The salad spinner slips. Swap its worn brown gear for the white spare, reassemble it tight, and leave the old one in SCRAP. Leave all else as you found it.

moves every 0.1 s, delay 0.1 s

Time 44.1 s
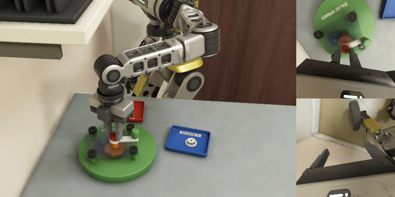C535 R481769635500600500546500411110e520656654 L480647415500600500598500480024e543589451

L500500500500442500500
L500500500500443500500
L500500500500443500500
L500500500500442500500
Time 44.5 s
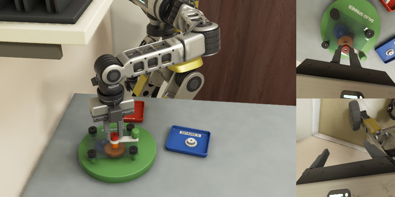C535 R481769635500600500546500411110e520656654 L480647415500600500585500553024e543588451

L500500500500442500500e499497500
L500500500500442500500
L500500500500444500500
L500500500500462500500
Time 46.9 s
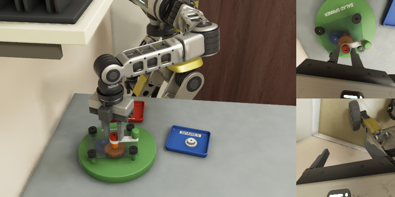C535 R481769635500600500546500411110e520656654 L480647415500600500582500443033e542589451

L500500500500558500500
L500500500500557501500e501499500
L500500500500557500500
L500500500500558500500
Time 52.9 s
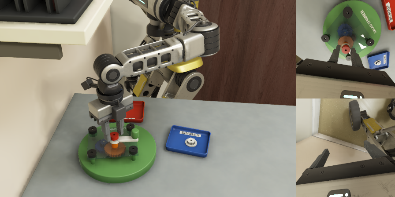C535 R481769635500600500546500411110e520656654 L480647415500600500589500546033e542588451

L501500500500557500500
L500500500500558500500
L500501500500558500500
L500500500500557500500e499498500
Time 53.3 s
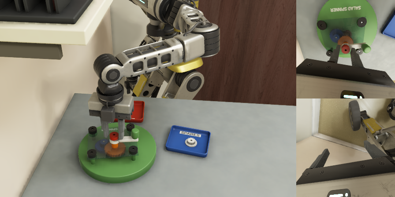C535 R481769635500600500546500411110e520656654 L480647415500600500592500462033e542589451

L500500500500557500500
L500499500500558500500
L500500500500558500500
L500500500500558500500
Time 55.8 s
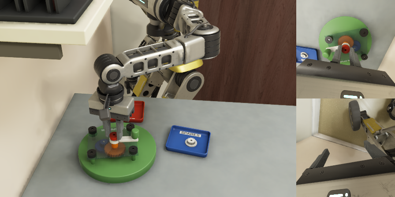C535 R481769635500600500546500411110e520656654 L480647415500600500400500500024e543589451

L500500500500443500500
L500500500500443500500
L500500500500442500500
L500500500500442500500e499497500
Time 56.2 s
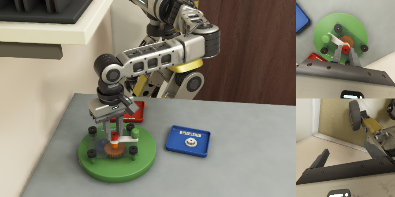C535 R481769635500600500546500411110e520656654 L480647415500600500427500431024e543589451

L500500500500442500500
L500500500500442500500
L500500500500443500500
L500500500500443500500
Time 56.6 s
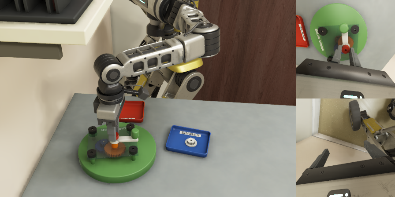C535 R481769635500600500546500411110e520656654 L480647415500600500506500400024e543589451

L500500500500442500500e499498500
L500500500500442500500
L500500500500442500500
L500500500500442500500
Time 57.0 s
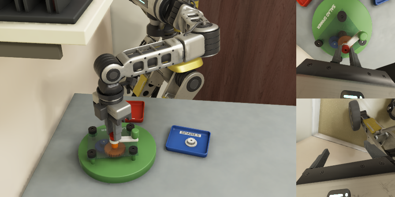C535 R481769635500600500546500411110e520656654 L480647415500600500580500441024e543589451

L500500500500443500500e498495500
L500500500500443500500
L500500500500442500500
L500500500500442500500
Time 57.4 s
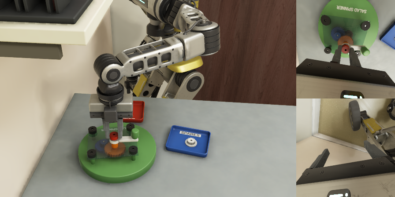C535 R481769635500600500546500411110e520656654 L480647415500600500597500523024e542587451

L500500500500443500500
L500500500500443500500
L500500500500442500500
L500500500500442500500e498496500
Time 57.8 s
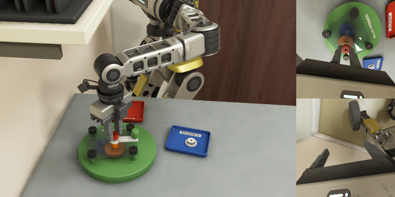C535 R481769635500600500546500411110e520656654 L480647415500600500545500589024e543588451

L500500500500451500500
L500500500500474500500
L500500500500492500500
hold
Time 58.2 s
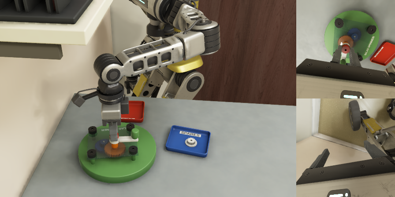C535 R481769635500600500546500411110e520656654 L480647415500600500490500600024e542587451

hold
L500500500500501500510
L500500500500500500509
L500500500500500500500
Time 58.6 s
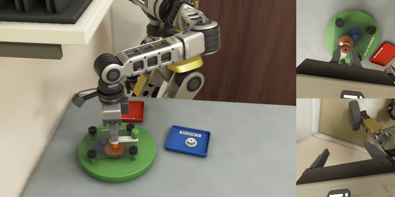C535 R481769635500600500546500411110e520656654 L480647415500600500490500599034e542587451

hold
L500500500500509500500
L500500500500531500500
L500500500500550500500
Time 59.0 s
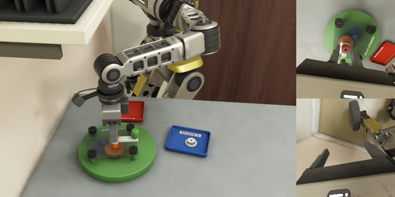C535 R481769635500600500546500411110e520656654 L480647415500600500502500600033e542587451

L500500500500557500500
L500500500500557500500e499498500
L500500500500557500500
L499499500500558500500
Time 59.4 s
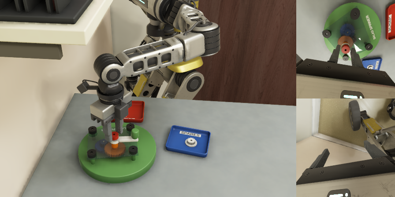C535 R481769635500600500546500411110e520656654 L480647415500600500576500565033e542587451

L500500500500558500500
L500500500500558500500
L501501500500557500500
L500500500500557500500e500499500
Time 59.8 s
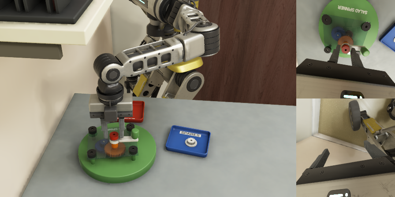C535 R481769635500600500546500411110e520656654 L480647415500600500599500483033e543589451

L500500500500558500500
L499500500500558500500
L500500500500557500500
L500500500500557500500
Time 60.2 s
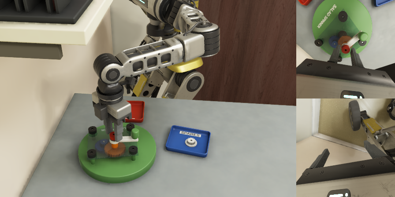C535 R481769635500600500546500411110e520656654 L480647415500600500550500414033e542589451

L500500500500558500500e499497500
L500500500500558500500
L500499500500557500500
L501500500501557500500
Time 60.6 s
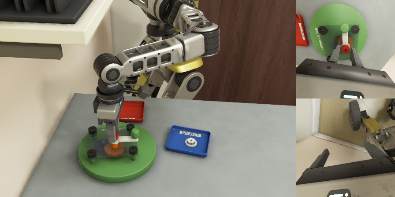C535 R481769635500600500546500411110e520656654 L480647415500600500456500410033e543589451

L500500500501558500500
L500501500500558500500
L500500500500557500500
L500500500500557500500e499498500
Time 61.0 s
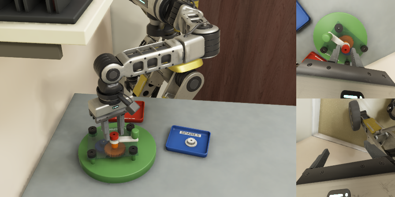C535 R481769635500600500546500411110e520656654 L480647415500600500403500476033e543590450

L500500500500558500500
L500500500500549500500
L500500500500526500500
hold
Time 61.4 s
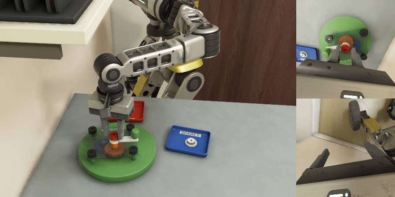C535 R481769635500600500546500411110e520656654 L480647415500600500408500539033e543590451

L500500500500501500500
hold
hold
L500500500500499500467
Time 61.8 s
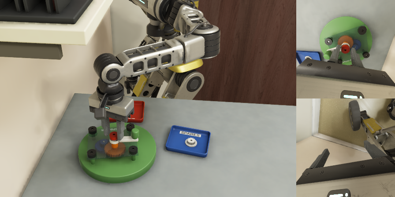C535 R481769635500600500546500411110e520656654 L480647415500600500409500541032e543590451

hold
L500500500500500500500
hold
L500500500500491500500
L500500500500469500500
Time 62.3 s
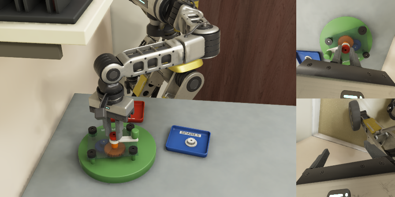C535 R481769635500600500546500411110e520656654 L480647415500600500408500540024e543590451

L500500500500450500500
L500500500500444500500e499497500
L500500500500443500500
L500500500500442500500
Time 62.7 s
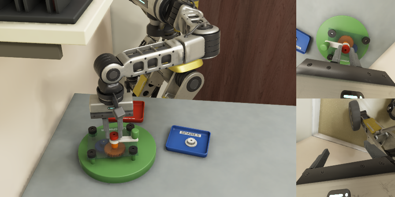C535 R481769635500600500546500411110e520656654 L480647415500600500405500469024e543589451

L500500500500442500500
L500500500500442500500
L500500500500442500500e499497500
L500500500500443500500
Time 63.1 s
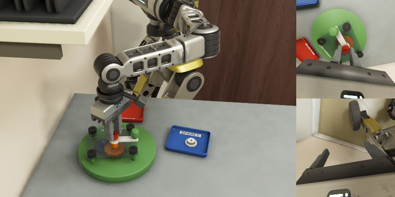C535 R481769635500600500546500411110e520656654 L480646415500600500464500407024e543589451

L500500500500443500500
L500500500500442500500
L500500500500442500500
L500500500500442500500e498496500
